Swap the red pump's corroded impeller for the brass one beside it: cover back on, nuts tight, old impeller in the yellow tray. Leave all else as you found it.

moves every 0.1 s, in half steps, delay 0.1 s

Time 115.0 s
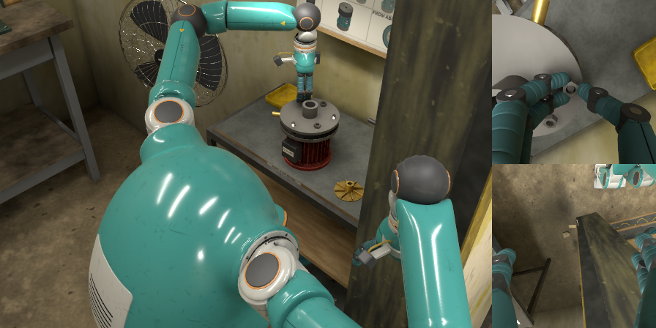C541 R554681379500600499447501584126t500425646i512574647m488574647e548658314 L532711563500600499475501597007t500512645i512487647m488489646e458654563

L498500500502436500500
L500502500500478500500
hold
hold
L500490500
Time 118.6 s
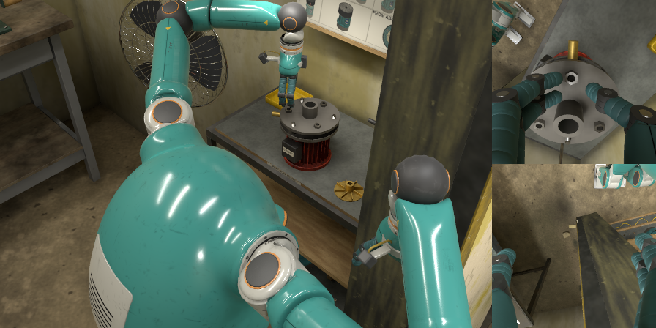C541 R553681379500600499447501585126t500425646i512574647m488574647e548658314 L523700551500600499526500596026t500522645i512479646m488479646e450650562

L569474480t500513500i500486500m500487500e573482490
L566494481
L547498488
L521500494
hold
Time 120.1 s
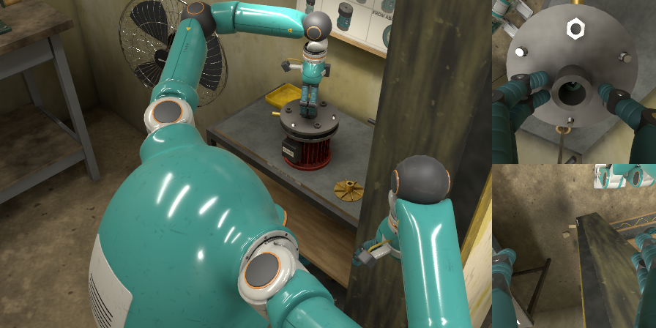C541 R554681379500600499447501585126t500425646i512574647m488574647e548658314 L537710546500600500526500596053t500535645i512465646m488466646e464653562

hold
Lt500495500i500505500m500505500
hold
Lt500495500i500505500
Lt500495500i500505500m500505500
Lt500495500i500505500m500505500
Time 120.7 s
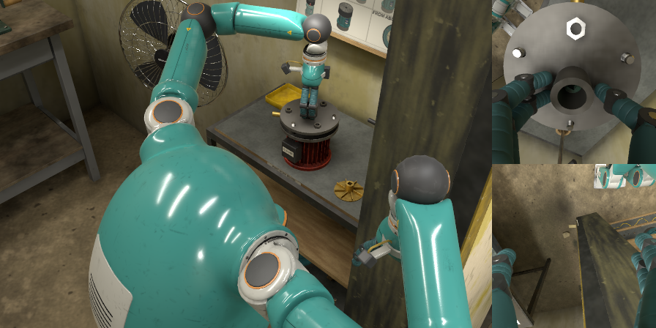C541 R554681379500600499447501585126t500425646i512574647m488574647e548658314 L537710546500600500526500596044t500531645i512470646m488470646e464653562

Lt500495500i500505500
Lt500495500i500505500m500505500
Lt500493498i500505499m500505499
Lt500479492i500516495m500516495
Lt500466483i500527490m500527490
Lt500463480i500530488m500530488
Li500531488m500530488
Lt500463481
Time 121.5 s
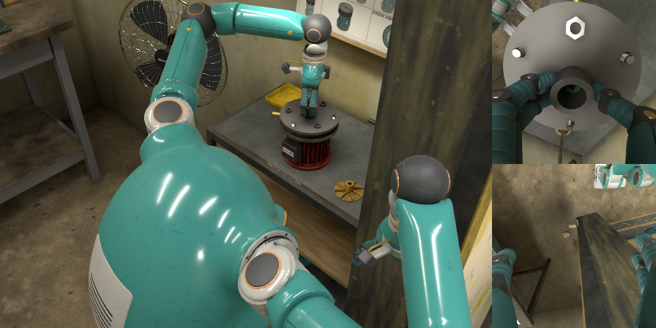C541 R554681379500600499447501584126t500425646i512574647m488574647e548658314 L537710546500600500527500596032t500524644i512475646m488475646e464654562

Lt500464481
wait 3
L498496500
hold
hold
L498486500
L498474500
L500464500
L498460500
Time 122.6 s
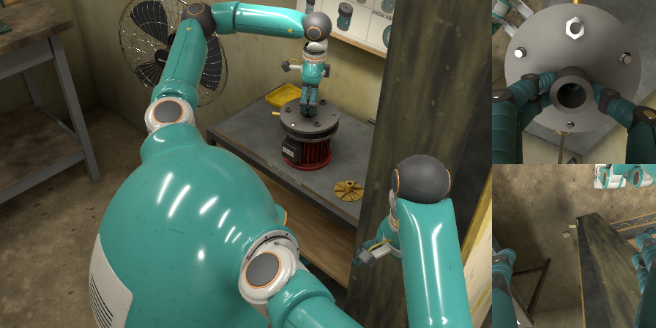C541 R554681379500600499447501585126t500425646i512574647m488574647e548658314 L537707546500600500527500596032t500524644i512475647m488475646e464653562

L490448508
L480444523
L459460548i500532486
L440482567
L431492579e426504503
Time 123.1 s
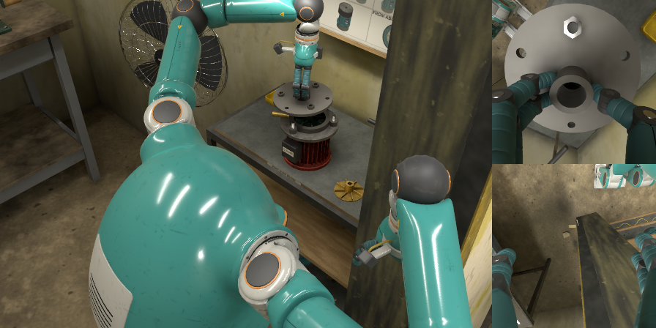C541 R554681379500600499447501584126t500425646i512574647m488574647e548658314 L528699556500600500526500596032t500524644i512474647m488475646e455651562

L429492579e431504500
L430494577e436504497
L434500574
L447528562
L459558546
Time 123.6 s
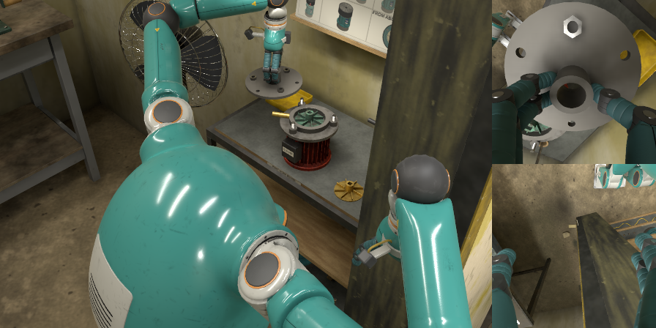C541 R554681379500600499447501584126t500425646i512574647m488574647e548658314 L510702577500600500526500596032t500524644i512474647m488476646e438653562

L478582521
L493592505
L500598498
L500596498500500500500
L498590498
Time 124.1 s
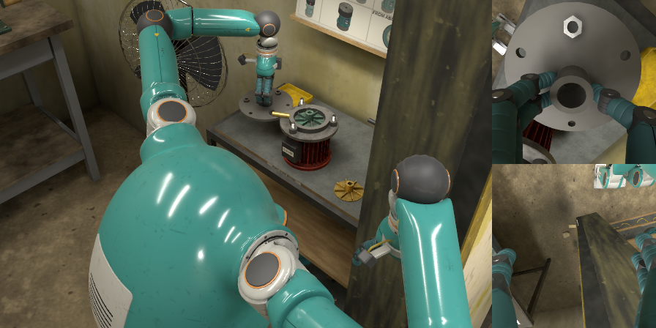C541 R554681379500600499447501585126t500425646i512574647m488574647e548658314 L507729580500600500527500596032t500524644i512474647m488476646e436659563

L500576498e513510504
L500552498
L500528498
L498516498
L500518498t500472488i500525491m500523492
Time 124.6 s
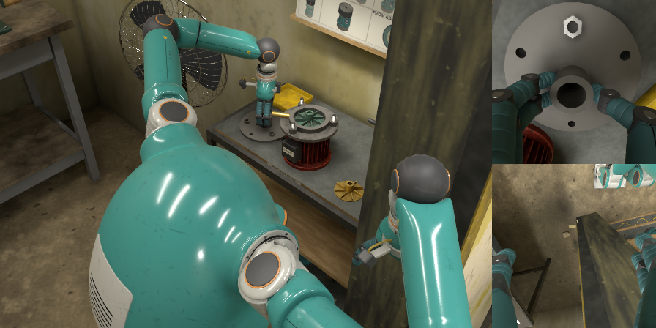C541 R554681379500600499447501584126t500425646i512574647m488574647e548658314 L507744580500600500527500596032t500524644i512474647m488476646e439662564

L500510498t500490497i500509498m500508498
Lt500501500i500499500m500499500
Lt500502500i500498500m500498500
Lt500502500i500497500m500497500
Lt500503500i500496500m500496500
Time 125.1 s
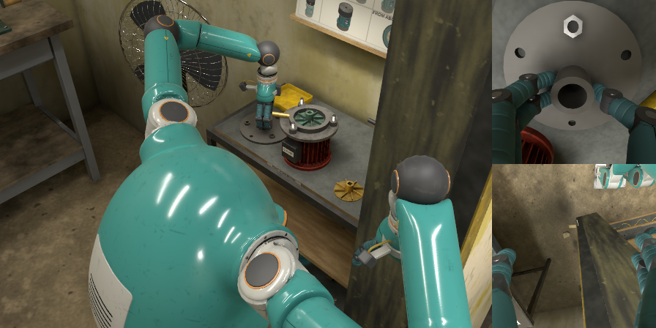C541 R554681379500600499447501584126t500425646i512574647m488574647e548658314 L508745580500600500527500596038t500527645i512472647m488473646e439663564

Lt500509500i500492500m500492500
Li500494500
Lt500506501
hold
hold
hold
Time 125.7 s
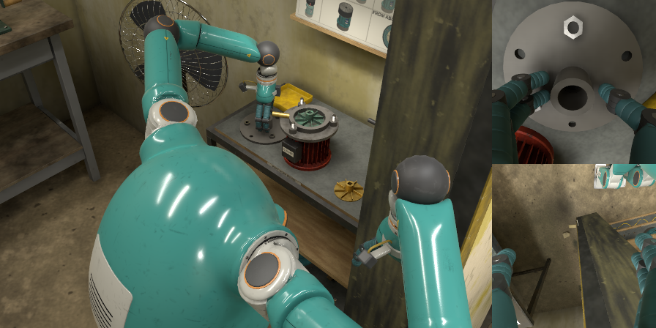C541 R554681379500600499447501585126t500425646i512574647m488574647e548658314 L507746580500600500527500596054t500536646i512465647m488466646e439663564

L500474502
L500444502
L502418500
L502402498
L500392500
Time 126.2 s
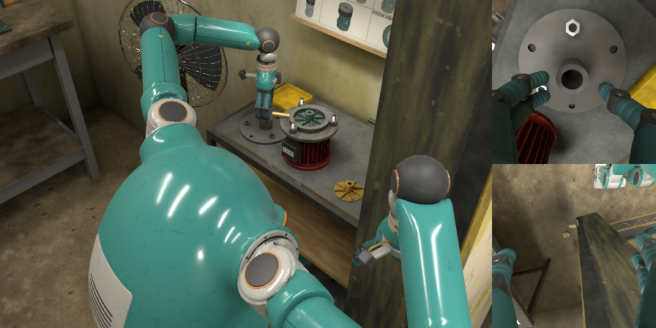C541 R554681379500600499447501585126t500425646i512574647m488574647e548658314 L507729580500600501526499596054t500536646i512465647m488465646e436659563

L503392496t500495500i500504500m500504500
L513396486t500492500i500507500m500507500
L525406472t500489498i500508499m500508499
L546434449t500497500i500503500m500502500e540480501
L563464430t500496500i500505500m500504500e557480502
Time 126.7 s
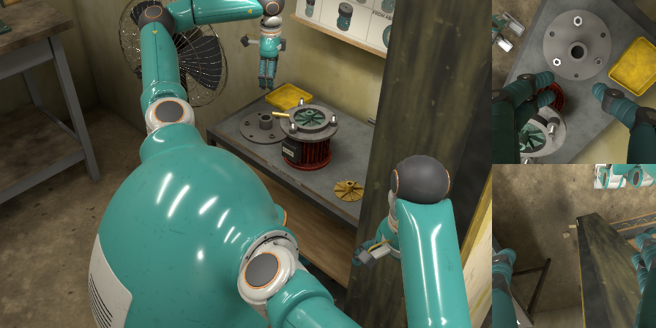C541 R553681379500600499447501584126t500425646i512574647m488574647e548658314 L513704573500600500526500596038t500527645i512472646m488472646e440654562

L571484421t500497500i500503500m500502500
L571496419t500481494i500515496m500514497
L571500421t500499500i500502500m500502500
L566502426t500493498i500506499m500506499
L551506442t500508503i500495502m500496502
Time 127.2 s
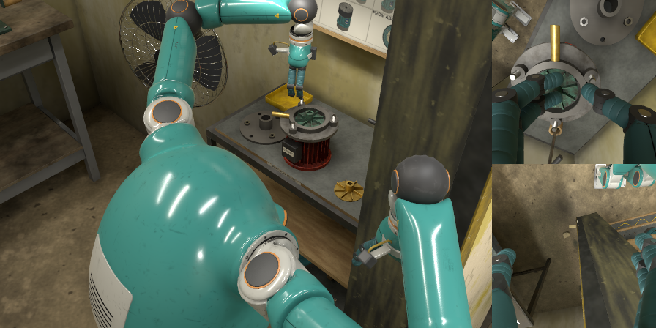C541 R554681379500600499447501584126t500425646i512574647m488574647e548658314 L532702552500600500527500596023t500519644i512480646m488479645e459651562

L533506461t500506502
L516504480
hold
hold
hold
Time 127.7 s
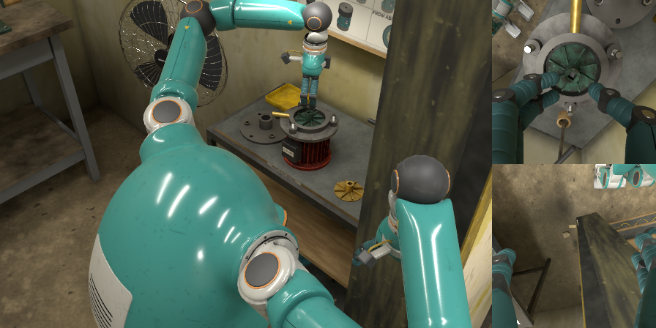C541 R554681379500600499447501584126t500425646i512574647m488574647e548658314 L536703547500600500526500596031t500525646i512476647m488476647e464651561

hold
hold
L502502502
hold
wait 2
L500518498e496498497
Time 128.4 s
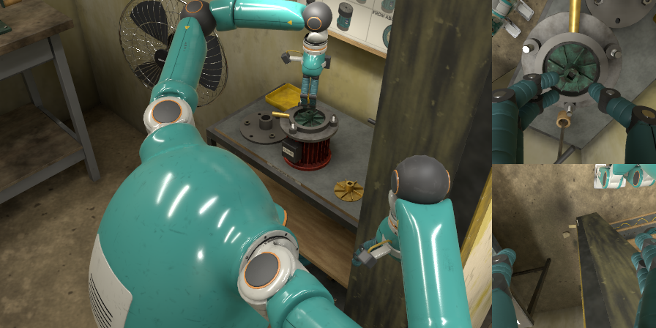C541 R554681379500600499447501585126t500425646i512574647m488574647e548658314 L537703547500600500527500596031t500525646i512476647m488476647e464652561

L501536496
L500540498
L500532500
L498530500
L500524500
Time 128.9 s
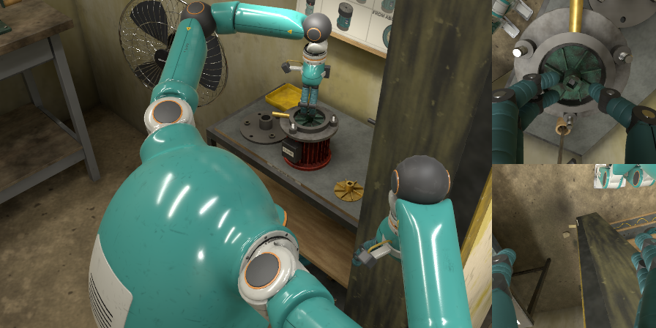C541 R554681379500600499447501585126t500425646i512574647m488574647e548658314 L537711546500600500527500596031t500525646i512476647m488476647e464654562

L500514500
hold
hold
Lt500496500i500504500m500505500
Lt500495500i500505500
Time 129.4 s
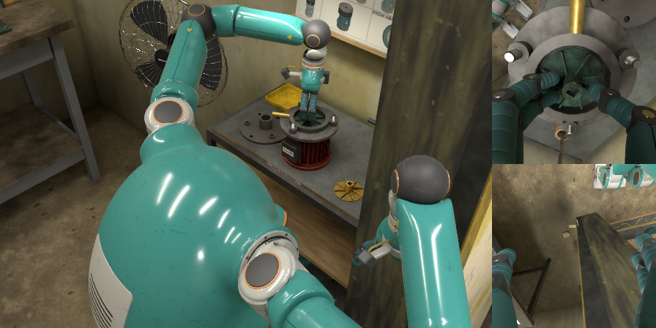C541 R554681379500600499447501584126t500425646i512574647m488574647e548658314 L537714546500600500527500596030t500524646i512477647m488477647e464654562

Lt500495500i500505500m500506500
Lt500495500i500505500m500506500
Lt500495500i500505500m500506500
Lt500495500i500505500m500506500
Lt500499500i500505500m500506500
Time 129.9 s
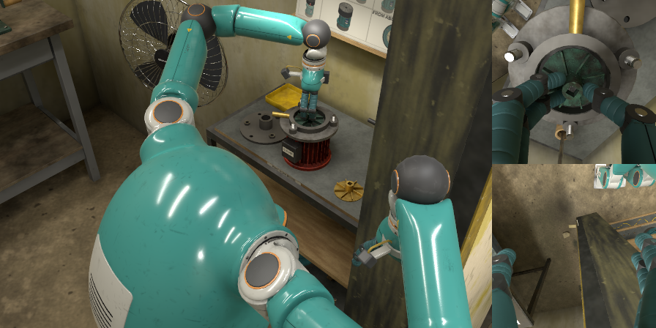C541 R554681379500600499447501584126t500425646i512574647m488574647e548658314 L537714546500600500527500596015t500517646i512484647m488485647e464654562

Lt500495498i500504498m500504498
Lt500485493i500511495m500511495
Lt500476488i500517492m500518491
Lt500474486i500519491m500519490
Lt500475487m500519491
Li500519492
Lm500518492
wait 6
L498484500
L498470500
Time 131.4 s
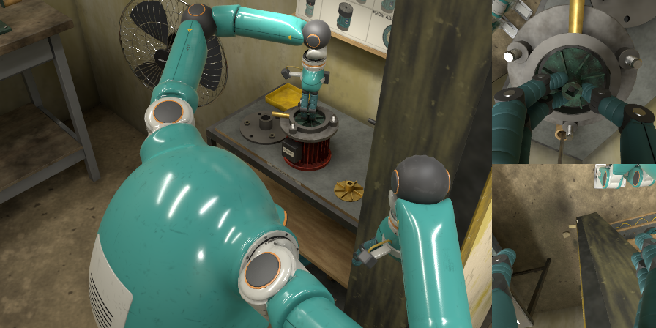C541 R554681379500600499447501584126t500425646i512574647m488574647e548658314 L537714546500600500527500596011t500515645i512486646m488488646e464654562

L500460500
L500456498i500521490
L500450498
L497440506
L485452538502500498500
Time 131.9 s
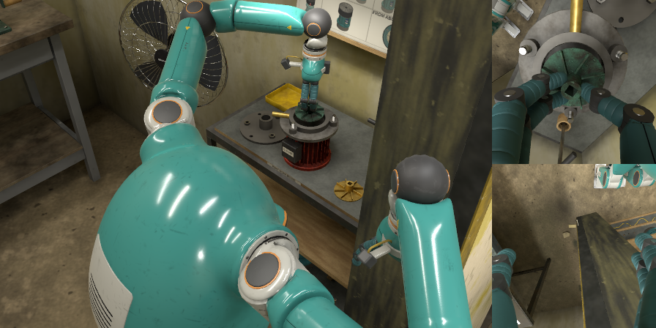C541 R553681379500600499447501584126t500425646i512574647m488574647e548658314 L536703546500600500527500596010t500514645i512485647m488488646e464651561

L475478573505500495500
L467494594507500493500
L462498599510500492500
L462498599510500492500e449506503
L465500597507500493500e455504500
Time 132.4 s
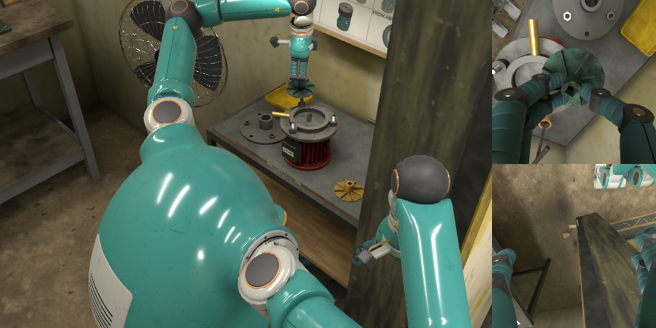C541 R554681379500600499447501584126t500425646i512574647m488574647e548658314 L529698568506600506526493596010t500514645i512485647m488488646e451652562

L464500599508500491500e462502499
L464502599510500492500
L465508597510500492500
L466524591507500493500
L473554572507500495500
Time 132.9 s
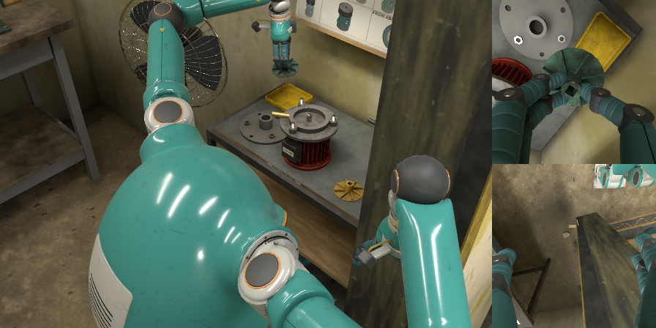C541 R554681379500600499447501584126t500425646i512574647m488574647e548658314 L519700595514598513525484595010t500514645i512485647m488488646e442654563

L483580548505500497500
L492594523
L497592506
L500576500
L500550498
